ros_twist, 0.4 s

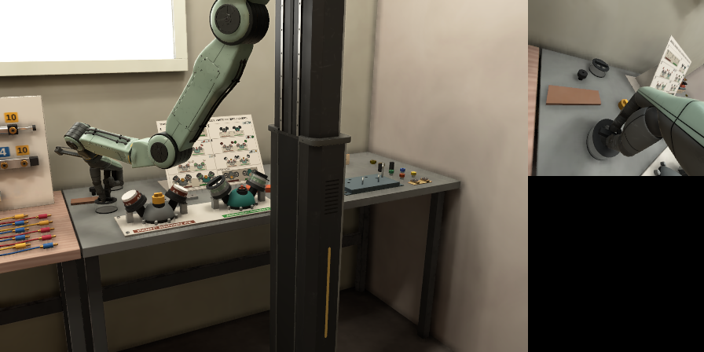R 351 -549 49, 0 0 -100, -73 -68 0, 1, tips 19 40 149, 22 67 152, 8 53 90, -13 49 79. Base. Camera 576 1116 568, -43 -86 -27, -89 45 0

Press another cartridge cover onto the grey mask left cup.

twist: {linear: {x: 0.000, y: 0.000, z: 0.063}, angular: {x: 0.00, y: 0.00, z: 0.00}}
gripper: {position: 0.000}
thumb: {thumb_x: 0.000, thumb_y: 0.021, thumb_z: -0.007}
index: {index_x: 0.002, index_y: -0.024, index_z: -0.007}
middle: {middle_x: 0.000, middle_y: 0.000, middle_z: -0.017}
ring: {ring_x: 0.000, ring_y: 0.000, ring_z: -0.013}
cmd_vel: {linear: {x: 0.000, y: 0.000}, angular: {z: 0.000}}
